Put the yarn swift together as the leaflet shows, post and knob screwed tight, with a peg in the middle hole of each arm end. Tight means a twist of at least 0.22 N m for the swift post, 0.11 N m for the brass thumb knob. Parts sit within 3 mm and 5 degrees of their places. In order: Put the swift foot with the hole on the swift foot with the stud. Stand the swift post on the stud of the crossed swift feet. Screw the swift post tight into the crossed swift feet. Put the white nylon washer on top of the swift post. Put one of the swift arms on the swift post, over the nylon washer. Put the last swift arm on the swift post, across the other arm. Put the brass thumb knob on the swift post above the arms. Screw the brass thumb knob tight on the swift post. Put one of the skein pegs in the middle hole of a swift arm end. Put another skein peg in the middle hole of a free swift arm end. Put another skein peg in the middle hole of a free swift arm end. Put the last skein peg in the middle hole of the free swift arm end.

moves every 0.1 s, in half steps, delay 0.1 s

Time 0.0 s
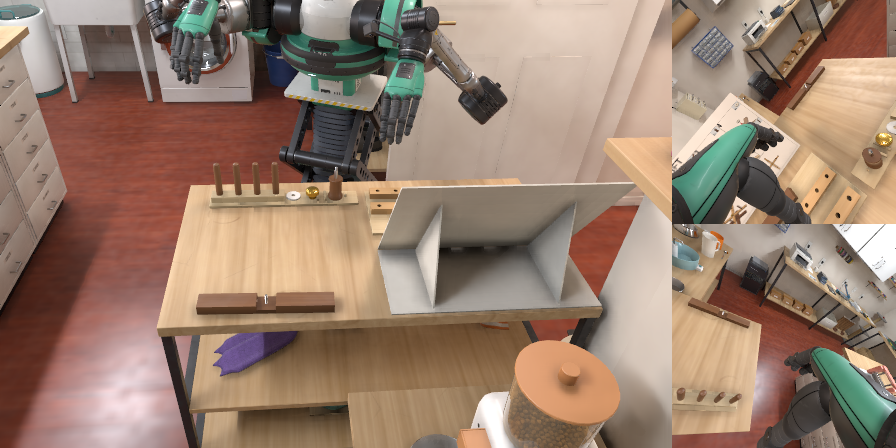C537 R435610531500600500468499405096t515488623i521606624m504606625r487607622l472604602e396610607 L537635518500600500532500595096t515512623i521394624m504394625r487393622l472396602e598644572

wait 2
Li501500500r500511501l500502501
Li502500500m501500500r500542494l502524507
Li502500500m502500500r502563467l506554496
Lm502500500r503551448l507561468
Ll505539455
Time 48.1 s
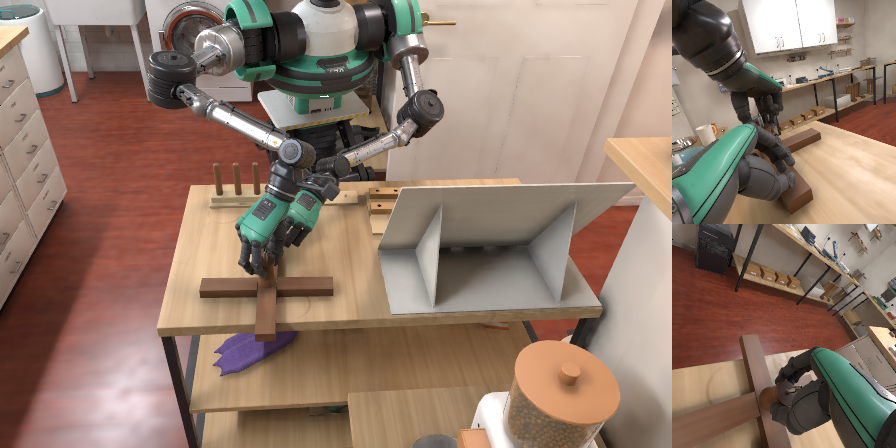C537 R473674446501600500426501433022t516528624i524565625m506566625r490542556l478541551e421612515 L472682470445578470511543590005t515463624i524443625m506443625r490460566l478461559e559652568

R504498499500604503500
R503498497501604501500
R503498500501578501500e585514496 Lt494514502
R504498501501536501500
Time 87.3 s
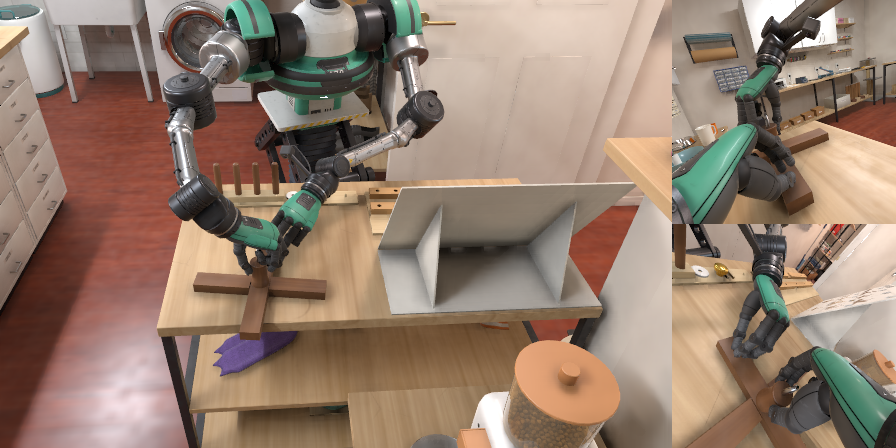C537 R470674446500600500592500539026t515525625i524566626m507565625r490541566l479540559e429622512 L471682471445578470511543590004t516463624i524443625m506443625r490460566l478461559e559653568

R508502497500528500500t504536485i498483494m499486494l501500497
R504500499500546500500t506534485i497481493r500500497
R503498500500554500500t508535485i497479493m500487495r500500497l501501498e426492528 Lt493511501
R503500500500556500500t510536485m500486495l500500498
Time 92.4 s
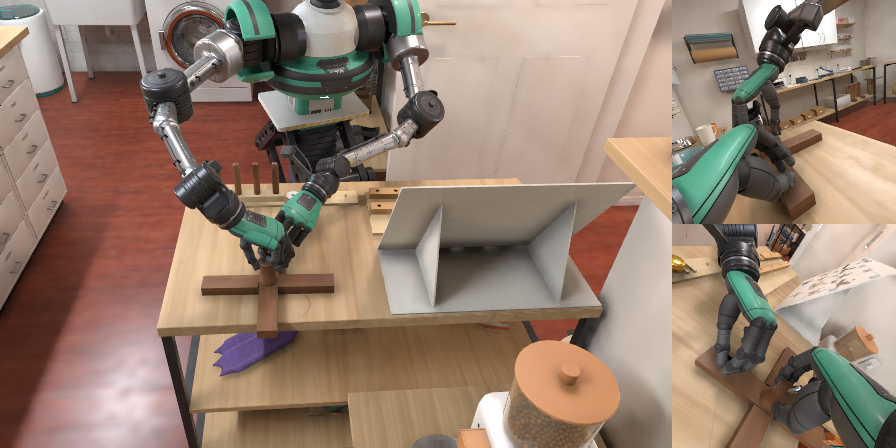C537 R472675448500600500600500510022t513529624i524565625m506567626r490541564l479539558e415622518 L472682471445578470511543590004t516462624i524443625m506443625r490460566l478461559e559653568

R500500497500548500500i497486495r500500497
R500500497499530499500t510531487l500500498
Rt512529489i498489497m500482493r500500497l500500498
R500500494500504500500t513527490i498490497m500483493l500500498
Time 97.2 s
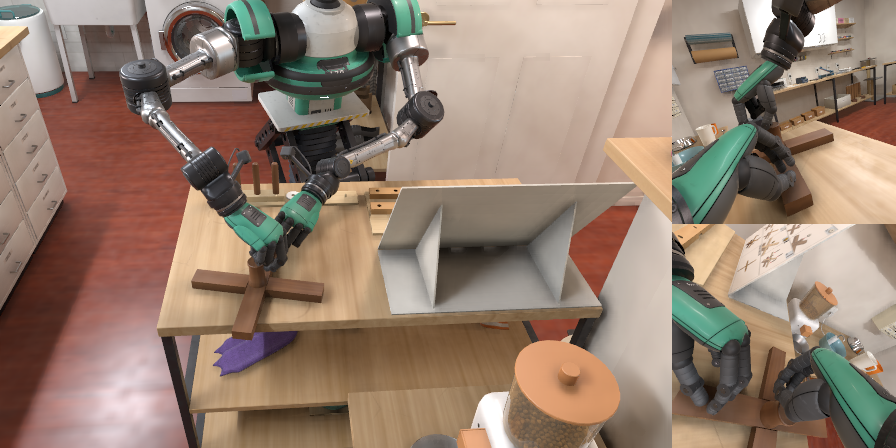C537 R473674448500600500593500463000t523551618i523559625m505551621r490543556l478542551e404620524 L472682470445578469511543590004t517462624i524443625m506443625r490460566l478461559e559653568

R505502515t492469506i501516501m501523504r501497507l501497506
Rt496473503i501517501m500519502r500498508l501498507 Lt493517502
hold
R497502500
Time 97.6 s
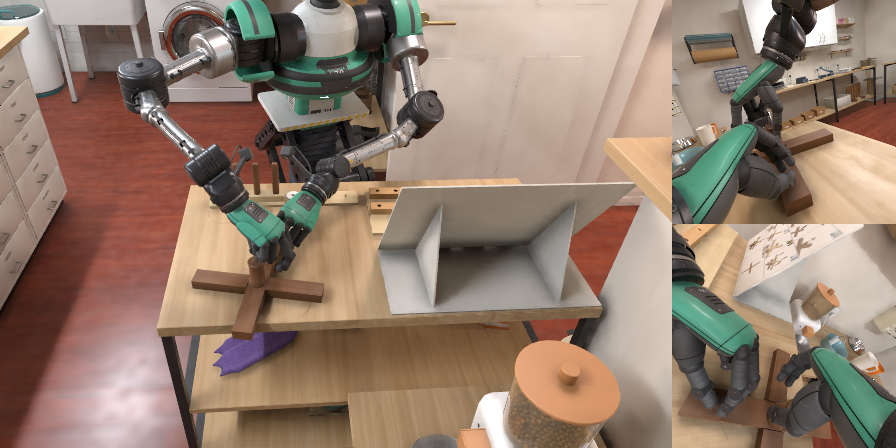C537 R473675451500600500593500463041t515519624i523575626m506576625r490540565l479539558e402620525 L472682470445578469511543590004t516462624i524443625m506443625r490460566l478461559e559653568

R484500502500498500500r500500502l500500501
R472500503500496500500r500500501 Lt493517502
R474500498500490500500
R484502493501484499500 Lt492517502
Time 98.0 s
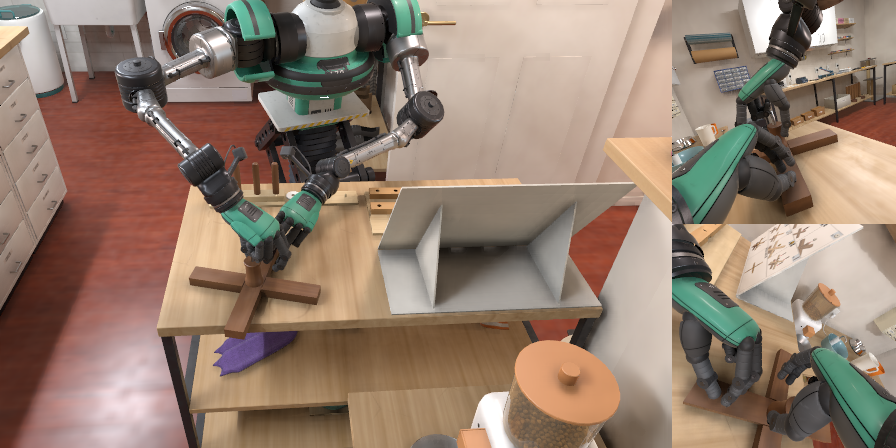C537 R470674451500600499594500465044t515517624i523576626m506577625r490541566l479539559e401620526 L472682470445578469511543590005t517463624i524443625m506443625r490460566l478461559e559653568

R493502487501480499500e517498488
R495500485500480500500
R497500486500480500500 Lt491516502
R496502487500480500500
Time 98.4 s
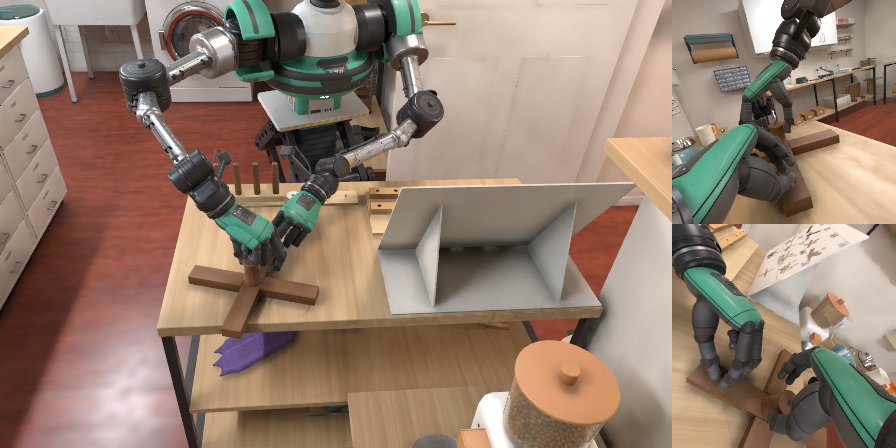C537 R468675449500600500598500481045t515517624i523576626m506577625r490540566l479539559e405620523 L472682470445578469511543590005t517463624i524443625m506443625r490460566l478461559e559653568

R496500487500482500500
R498500490500486500500
R500500494500492500500
hold
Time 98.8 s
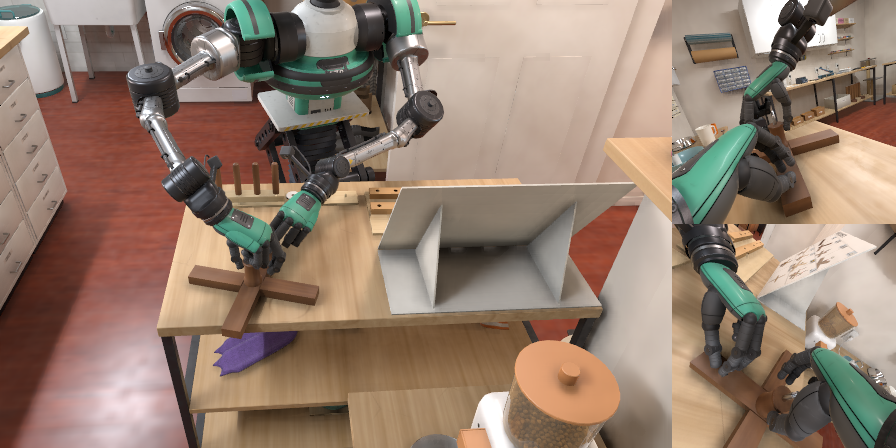C537 R467674447500600500600500491045t515517624i523576626m506577625r490540566l479539559e408621521 L471682470445578469511543590005t516463624i524443625m506443625r490460566l478461559e559653568

hold
R496500501t500503500i500497500m500497500
R492500503t500508500i500491500m500492500 Lt491515502
R493500502t500512500i500489500m500488500
Rt501510499i500495499m500496499r500500499
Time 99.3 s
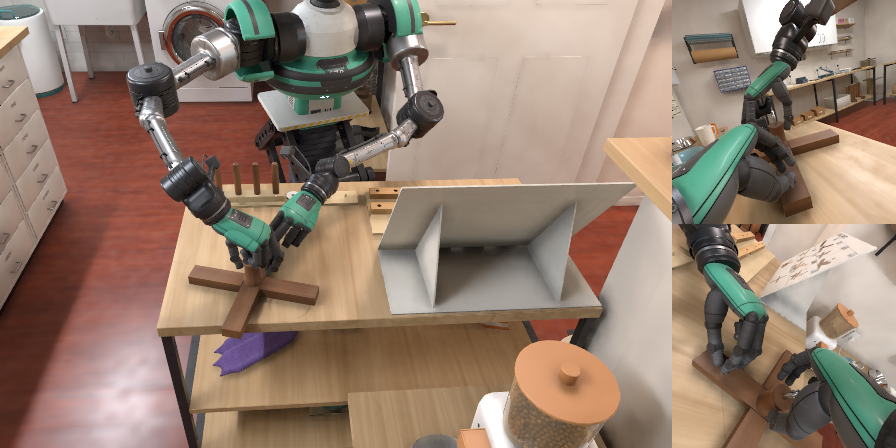C537 R466674447500600500600500491035t515521624i524571626m506572625r490540566l479539559e408621522 L471682470445578469511543590005t516463624i524443625m506443625r490460566l478461559e559653568

R507500498t502521494i499492497m500492496r500500497l501501498
R514500497t504533487i498487495m500488494l501500497
R520500497t504534485i498485495m499486494r500500497l501500497
R521500498t505535485i498482494m499483493r500500497l500500498
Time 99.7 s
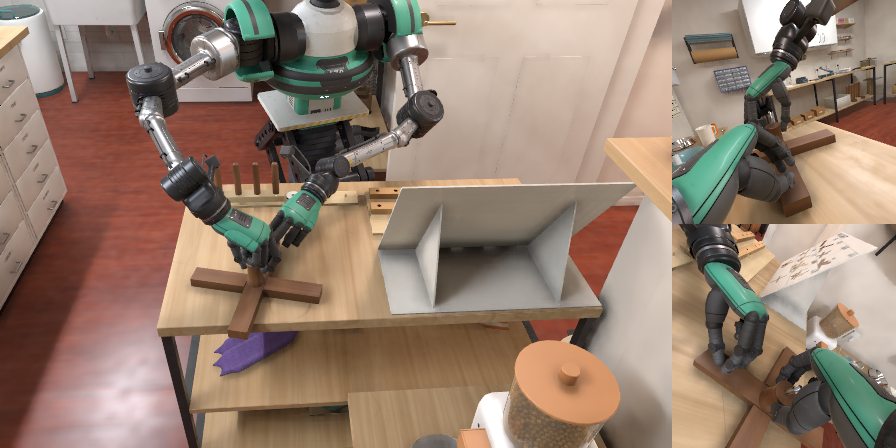C537 R467674447500600500600500491022t514529623i523565624m506567624r490540564l479539558e408621521 L472682470445578469511543590005t515463624i524443625m506443625r490460566l478461559e559653568

R524500498m499482493r500500497l501500498
R524500498t507533486i498484495m500483494r500500497l500501498 Lt494515503
R520500500t507530488i498488496m500486495r500500497l500501498 Lt495515503
R514500500t508526490i498491497m500489496l500500498 Lt496515503
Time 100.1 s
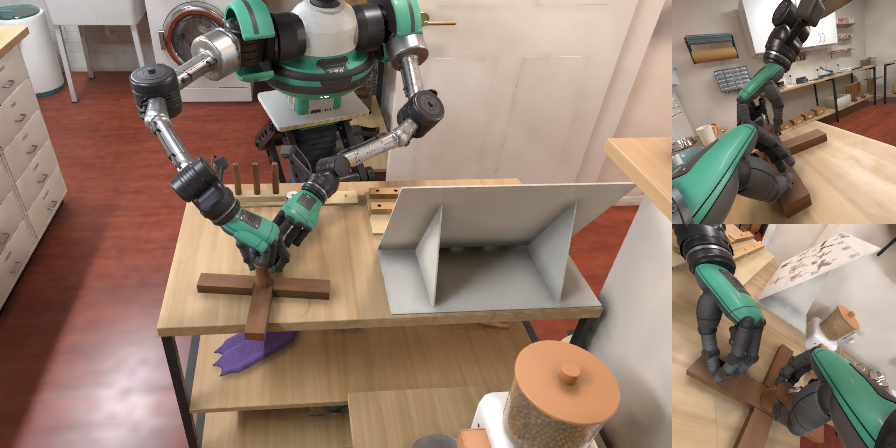C537 R471674447500600500600500492021t511528623i524563624m506566624r490540561l479539555e410621520 L472682470445578469511543590004t512462624i524443625m506443625r490460566l478461559e559653568

R510500498t508522493i498494498m500491497r500501497l500501498 Lt497515502
Rt509519495i499495499m500493498l500501498 Lt498516502
Rt509517496i499496499
Rt509515496i499497499m499494498r500501499l500501499 Lt499516503
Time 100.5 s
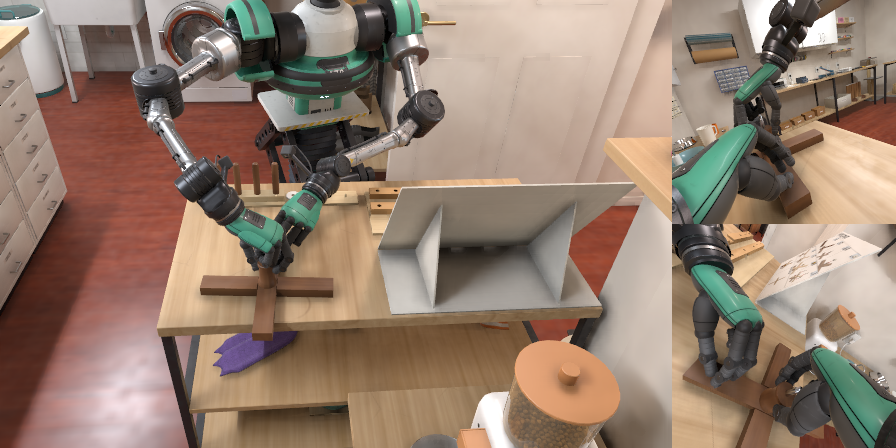C537 R473674447500600500600500492022t511527624i523563624m507566624r490541557l478541552e411621520 L472682470446578469511543590004t513462624i524443625m506443625r490460566l478461559e560653568

Rt506511497i499498499m499496498
Rt501504499i500499500m500499500 Lt499516503
Rt499500500i501500500m501501500r500499500l500499501 Lt499516503
Rt499500500i500501500m501502500 Lt500516503
Rt499500500i500502500m500503500
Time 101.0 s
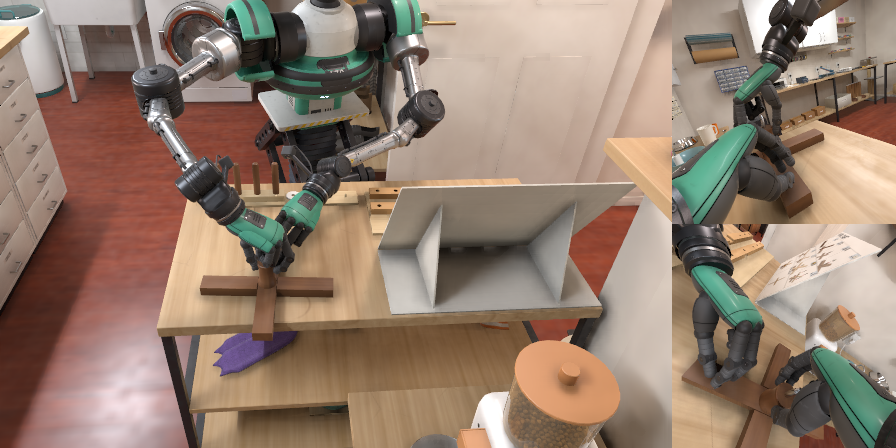C537 R473674447500600500600500492026t512524624i524564624m507566624r490541557l478541552e411621520 L473682470446578469511543590004t514462624i524443625m506443625r490460566l478461559e560653568

Rt500500499i500503500m500503500
Rt500496499i500507500m500506500r500500502l501500501
Rt502490500i500512501m500511501r500500504l500500503
Rt503489500i500511501m500509501r500499504l500499503 Lt500516503
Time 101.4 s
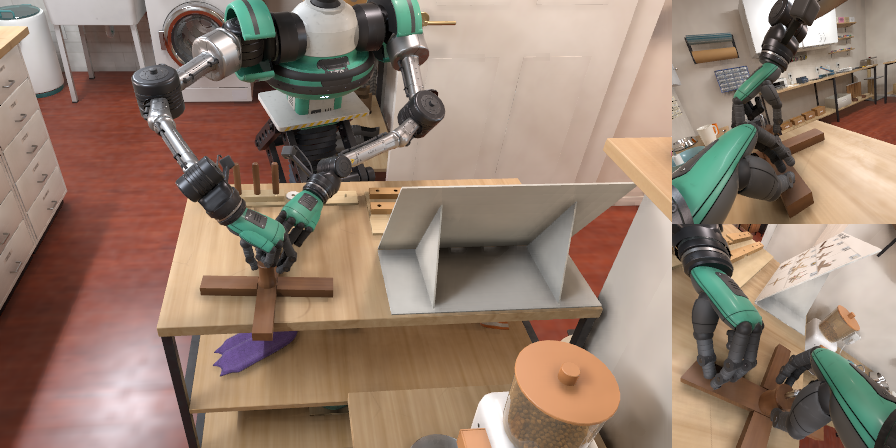C537 R473674447500600500600500492034t512521624i524569624m507572624r490540558l478541553e411621520 L473682470446578469511543590004t515462624i524443625m506443625r490460566l478461559e560653568

R499502499t503494501m500505501r500500505
Rt502500500r500500504l500500502
Ri500501500r500501503l501500502
R499496499r500500502 L496512501
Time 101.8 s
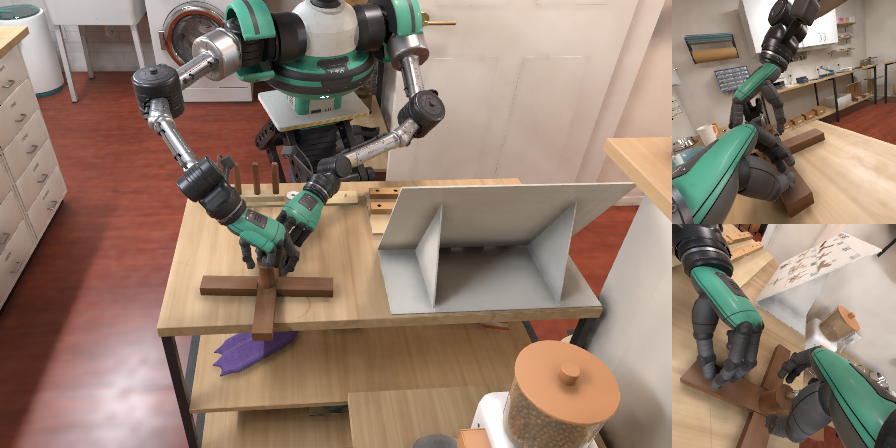C537 R473674447500600500600500491050t515514624i524578625m507579626r490540564l478540556e411621520 L473682470446578469511543590004t515462624i524443625m506443625r490460566l478461559e560653568

R499476499r500500502l500500502 L496494501e507486493
R499450499l500500502 L496470501e517462483
R499424499 L499456501t499511501e519452480
R500410500l501499502 L501454501t500495499e517454483
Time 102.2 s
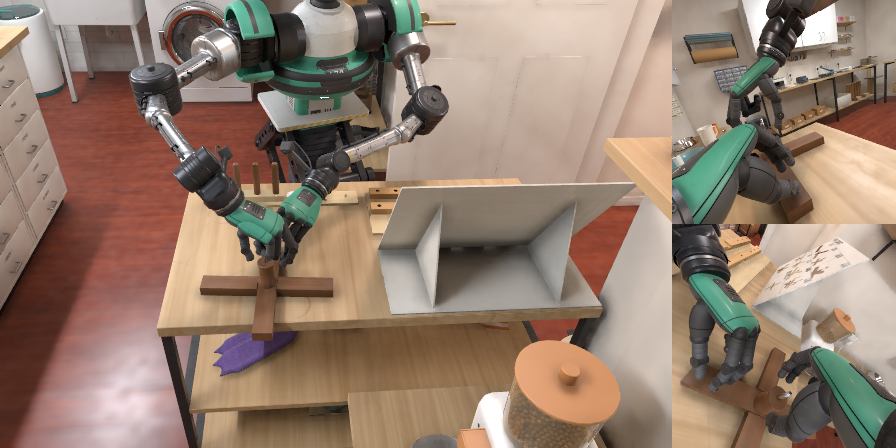C537 R473664447500600500600500491049t515514624i524578625m507579626r490540566l478540559e410618520 L472676470446578470511542590019t515477627i524443625m506443625r490460566l478461559e562646565

R501422501l500499501 L501472501t500488498e510472490
R501446501 Lt500488498
R500474500 Lt500492498
hold
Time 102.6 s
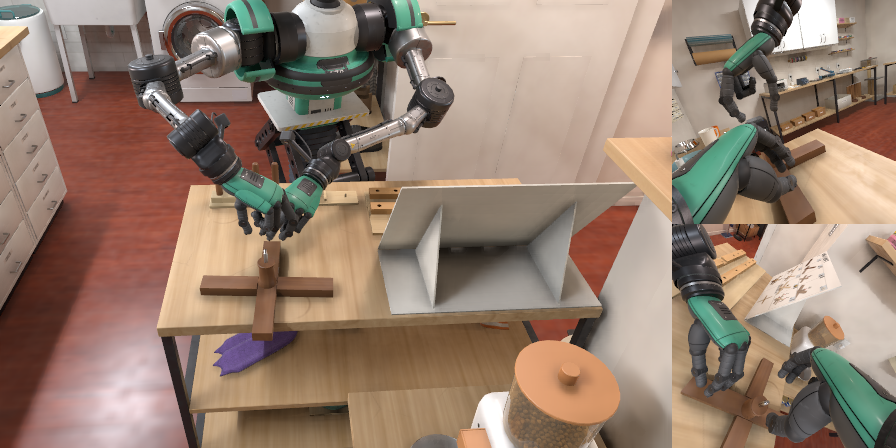C537 R473652447500600499600500491049t515514624i524578625m507579626r490540566l478539560e411615519 L472673470446578470511542590008t515466625i524443625m506443625r490460566l478461559e564643564

Rl501500500
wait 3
R501500501
R500498503
hold
hold
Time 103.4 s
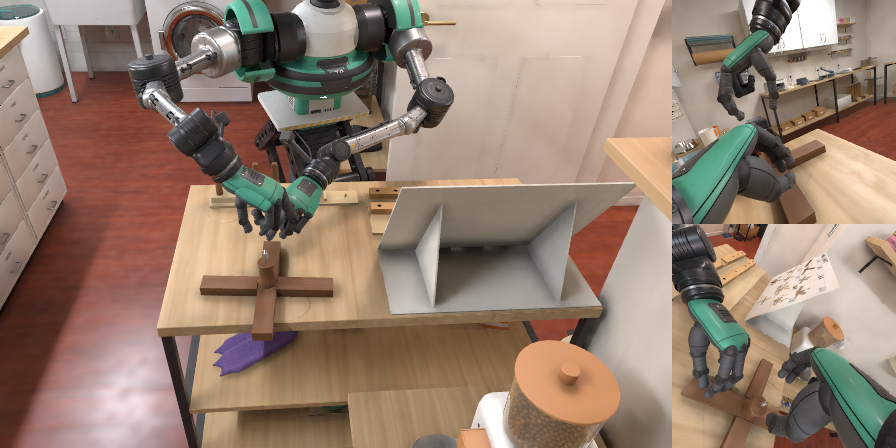C537 R473652447500600500600500491049t515514624i524578625m507579626r490540566l479539560e411614519 L472673470446578470511542590005t515463624i524443625m506443625r490460566l478461559e564643564

hold
B500497496
B498488484
B496477468
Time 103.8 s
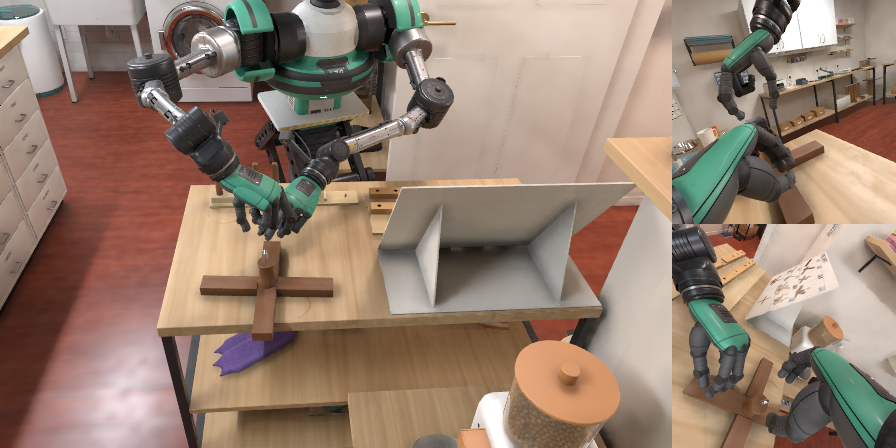C537 R471652447500600500600500490049t515514624i524578625m507579626r490540566l479539560e410614520 L470672470445578470512543590005t515463624i524443625m506443625r490460566l478461559e563643563

B494468454
B493463447
B493462446
B493467452
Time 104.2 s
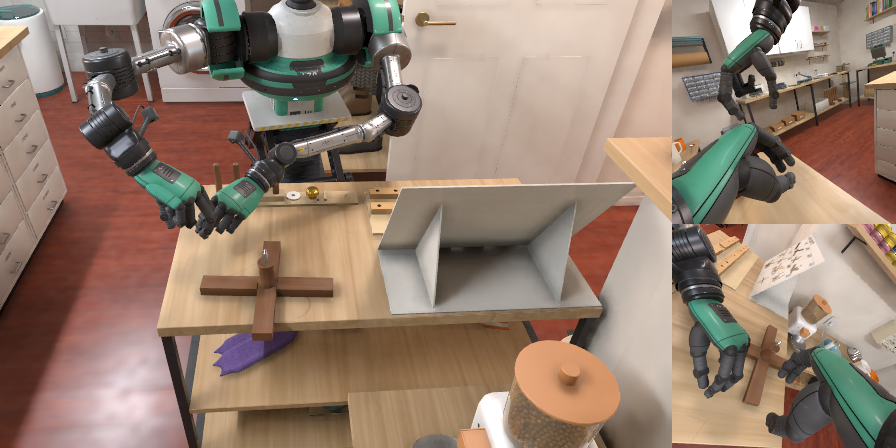C537 R432652448500600500597500476049t515514624i524578625m507579626r490540566l479539560e386614528 L434673471442579479525542587005t515463624i524443625m506443625r490460566l478461559e543643552

B495476464
B498487480
hold
hold
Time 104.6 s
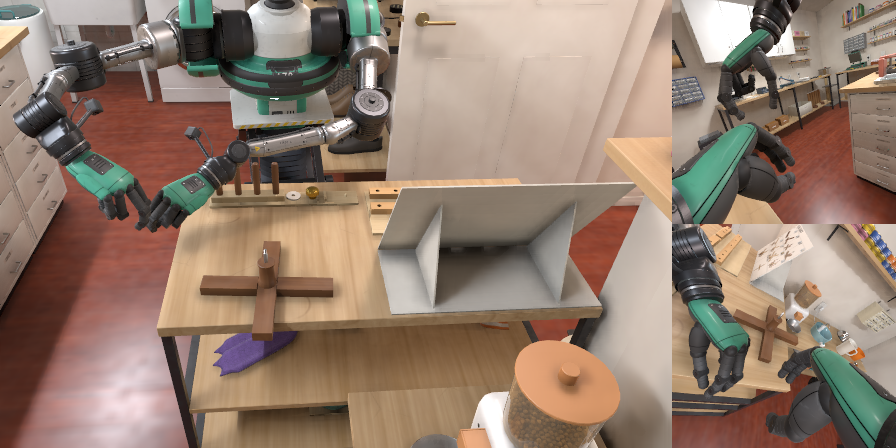C537 R408652453501600499595499468049t515514624i524578625m507579626r490540566l479539560e366614537 L412673475441579484533542584005t515463624i524443625m506443625r490460566l478461559e525643544

hold
hold
hold
hold
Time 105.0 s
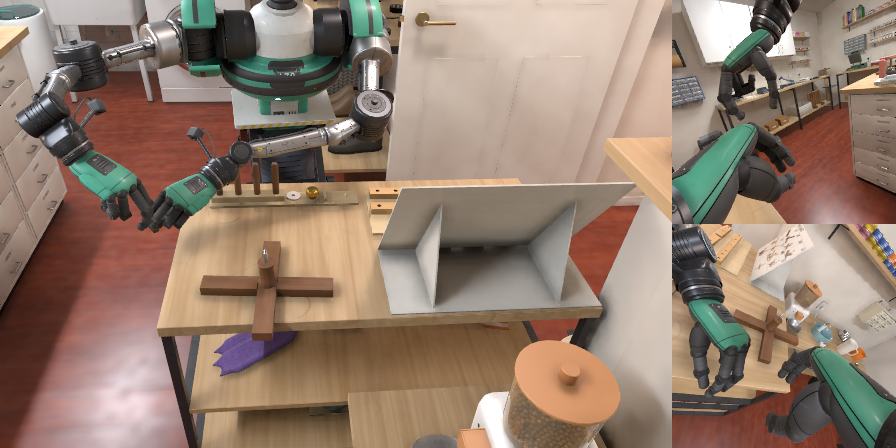C537 R409652452500600500595500468049t515514624i524578625m507579626r490540566l479539560e366614537 L413673475440578484533542584005t515463624i524443625m506443625r490460566l478461559e525643544

hold
L504496501
L513480510501496496500e518478493
L527464521503492491500e535464489
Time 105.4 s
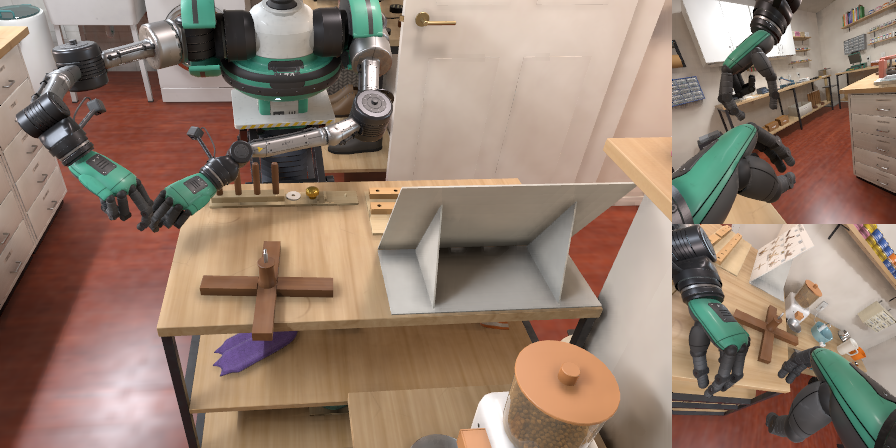C537 R409652452500600500595500468049t515514624i524578625m507579626r490540566l479539560e366614537 L414672476440579484532542585005t515463624i524443625m506443625r490460566l478461559e525643544

L547462540505486489500e554470493
L569466555508480483500
L580468561511478480500
L580470561512480479500
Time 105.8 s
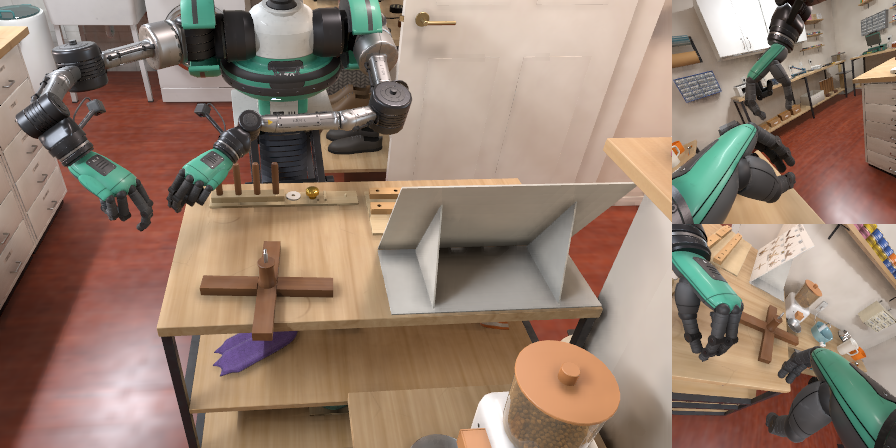C537 R409652452500600500595500468049t515514624i524578625m507579626r490540566l479539560e366614537 L426664485451585480526536590005t515463624i524443625m506443625r490460566l478461559e536637543

L578470561512480479500e547464503
L578470561514480477500e541460503
L579470562514480477500e537462505
L579470562514480477500e534464505
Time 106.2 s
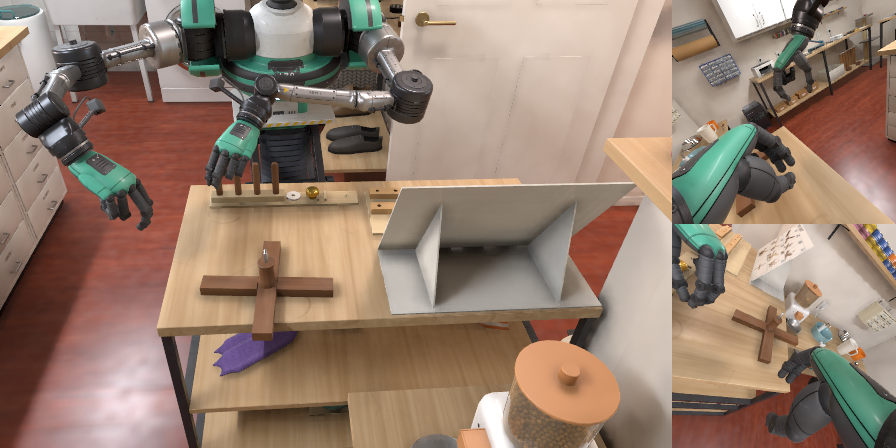C537 R409652452500600500595500468049t515514624i524578625m507579626r490540566l479539560e366614537 L444658498467593481516525596005t515463624i524443625m506443625r490460566l478461559e547630544

L580468561515480478500e531466505
L579470559517482480500e531468508
L579474559517482480500e530470509
L580482561518482478500
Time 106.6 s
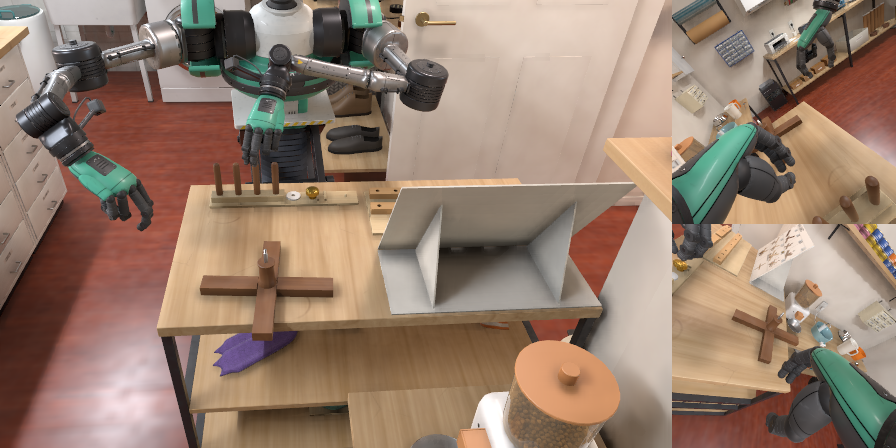C537 R409652452500600500595500468049t515514624i524578625m507579626r490540566l479539560e366614537 L462651511483598487505514599005t515463624i524443625m506443625r490460566l478461559e555624546

L579506559517484480500
L573532554515486481500
L555564541514488486500
L536588526510492490500e520530517
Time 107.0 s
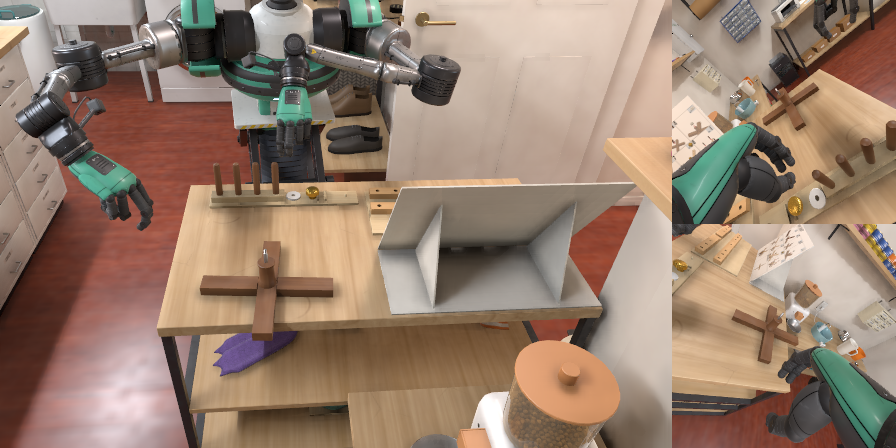C537 R409652452500600500595500468049t515514624i524578625m507579626r490540566l479539560e366614537 L479655524497600496494503600005t515463624i524443625m506443625r490460566l478461559e562622549

L517602514e514536517
L506600506e507540515
L501580504e503534511
L500556503e502524507
